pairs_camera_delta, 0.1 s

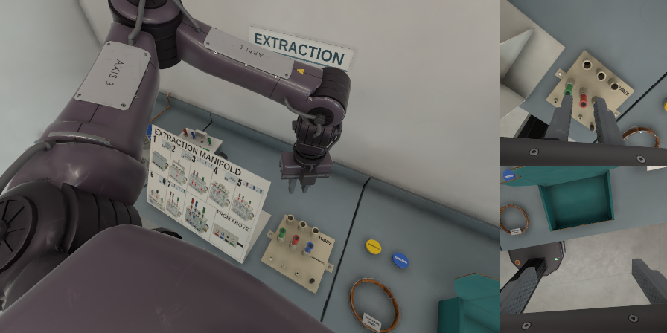R 567 247 121, 0 62 79, 81 46 -36, 110. L 127 58 583, 0 64 77, 100 -4 3, 25. Base. Head 36 52. Camera 726, 0 -61 -79

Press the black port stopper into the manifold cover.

R: position x=+0 y=+0 z=+0 | L: position x=+25 y=+51 z=-20 rotation rx=+0.5 ry=+7.9 rz=+10.3 | base forward=+0 left=+0 turn_left=+0.0 | head pan=-0.1 tilt=+0.0
